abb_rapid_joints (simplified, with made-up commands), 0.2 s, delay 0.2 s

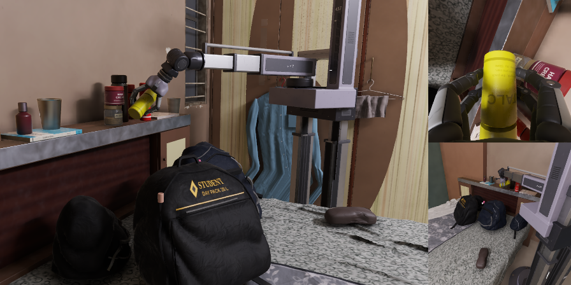R joints -9 135 140 -31 -64 41, 921 18 469, 51 -38 -77, 73 -28 62, 50, tips 18 -33 146, 18 33 146, -18 29 146, -18 -31 146. Torso joints 798. Camera 1339 1399 583, -48 -86 -18, -88 48 2
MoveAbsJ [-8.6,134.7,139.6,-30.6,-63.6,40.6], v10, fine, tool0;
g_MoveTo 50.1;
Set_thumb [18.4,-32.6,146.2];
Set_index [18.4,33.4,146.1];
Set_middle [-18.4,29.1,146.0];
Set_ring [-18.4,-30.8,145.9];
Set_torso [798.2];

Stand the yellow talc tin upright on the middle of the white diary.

MoveAbsJ [-7.3,101.9,106.8,-39.9,-68.9,30.7], v800, fine, tool0;
g_MoveTo 35.4;
Set_thumb [18.3,-15.7,142.1];
Set_index [18.4,9.1,140.0];
Set_middle [-18.4,7.4,139.6];
Set_ring [-18.4,-9.0,140.0];
Set_torso [797.2];
